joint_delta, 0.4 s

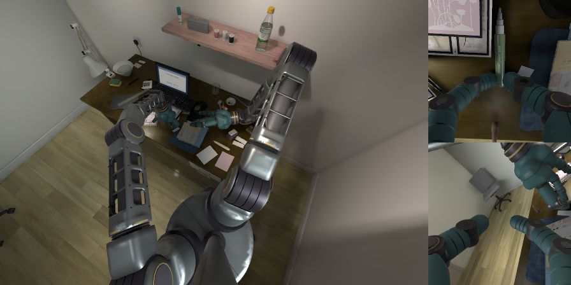R joints 62 47 4 114 65 71 -40, 543 -346 255, 61 78 -14, 51 -52 -69, 35, tips 0 -33 231, 37 164 206, 0 30 234, -37 165 206. L joints -21 92 11 43 -34 55 64, 790 -267 29, 2 -6 -100, -93 -37 0, 8, tips 0 20 232, 37 -152 217, 0 -16 234, -37 -152 217. Torso joints 183. Camera 24 -48 1115, 34 -30 -89, -66 -75 0

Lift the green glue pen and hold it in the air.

R500500500500500500500501t500500500i500500500m500500500r500500500 L499494498510499495504492t500496499i500501501m500506498r500501501
